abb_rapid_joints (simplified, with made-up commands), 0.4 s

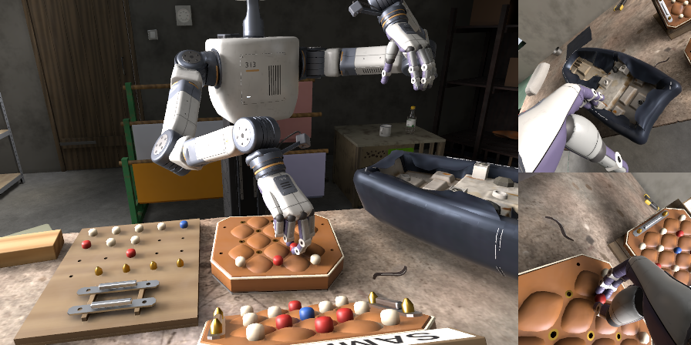R joints 53 22 -34 73 33 -75 14, 718 -192 55, 0 0 -100, 99 17 0, 11, tips 15 33 124, 23 58 126, 6 59 125, -10 42 59, -21 40 53. L joints 92 45 -59 111 69 -102 56, 541 189 311, 0 0 -100, -100 0 0, 96, tips 15 12 123, 21 -106 124, 4 -106 125, -13 -107 122, -28 -104 102. Torso joints 694. Base. Camera 1253 -477 436, -86 35 -36, 38 92 -2
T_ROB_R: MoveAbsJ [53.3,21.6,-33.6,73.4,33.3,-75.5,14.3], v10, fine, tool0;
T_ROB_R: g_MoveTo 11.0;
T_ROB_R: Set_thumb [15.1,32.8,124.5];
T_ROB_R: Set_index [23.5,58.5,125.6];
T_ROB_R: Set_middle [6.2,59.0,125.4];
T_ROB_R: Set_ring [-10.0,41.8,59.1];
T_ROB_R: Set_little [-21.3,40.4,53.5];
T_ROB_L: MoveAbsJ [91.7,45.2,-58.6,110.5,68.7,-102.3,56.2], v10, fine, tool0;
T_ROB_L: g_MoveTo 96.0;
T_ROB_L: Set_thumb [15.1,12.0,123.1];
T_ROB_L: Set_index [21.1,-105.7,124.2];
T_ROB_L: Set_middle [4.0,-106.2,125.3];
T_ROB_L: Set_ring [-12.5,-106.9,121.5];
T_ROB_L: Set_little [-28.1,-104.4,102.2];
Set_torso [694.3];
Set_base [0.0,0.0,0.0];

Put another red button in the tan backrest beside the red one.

T_ROB_R: MoveAbsJ [53.5,21.6,-33.6,73.6,33.3,-75.8,14.4], v10, fine, tool0;
T_ROB_R: g_MoveTo 16.0;
T_ROB_R: Set_thumb [15.0,29.1,124.5];
T_ROB_R: Set_index [23.6,62.0,125.6];
T_ROB_R: Set_middle [6.3,62.6,125.5];
T_ROB_R: Set_ring [-10.2,42.0,59.0];
T_ROB_R: Set_little [-20.8,40.4,53.3];
